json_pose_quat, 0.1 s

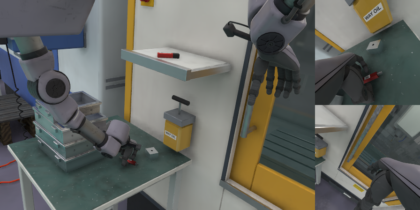R 446 -292 456, 0 0 -100, 100 0 0, 96, tips 15 -12 123, 26 105 124, 5 106 125, -16 106 122, -40 102 103. L 450 205 1, -1 5 -100, -87 -49 -1, 17, tips 15 -24 108, 23 -69 110, 5 -43 74, -11 -40 66, -27 -38 59. Base. Camera -179 -545 661, 67 64 -37, 71 -70 8
{"right": {"position": [0.446, -0.292, 0.456], "rotation": [0.000, -0.707, -0.707, 0.000], "gripper": 0.096, "thumb": [0.015, -0.012, 0.123], "index": [0.026, 0.105, 0.124], "middle": [0.005, 0.106, 0.125], "ring": [-0.016, 0.106, 0.122], "little": [-0.040, 0.102, 0.103]}, "left": {"position": [0.450, 0.205, 0.001], "rotation": [0.019, -0.862, 0.506, 0.019], "gripper": 0.017, "thumb": [0.015, -0.024, 0.108], "index": [0.023, -0.069, 0.110], "middle": [0.005, -0.043, 0.074], "ring": [-0.011, -0.040, 0.066], "little": [-0.027, -0.038, 0.059]}, "base": [0.000, 0.000, 0.000]}

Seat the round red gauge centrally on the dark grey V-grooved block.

{"left": {"rotation": [0.019, -0.862, 0.506, 0.020], "gripper": 0.014, "thumb": [0.015, -0.028, 0.108], "index": [0.023, -0.066, 0.110], "ring": [-0.011, -0.040, 0.065]}}
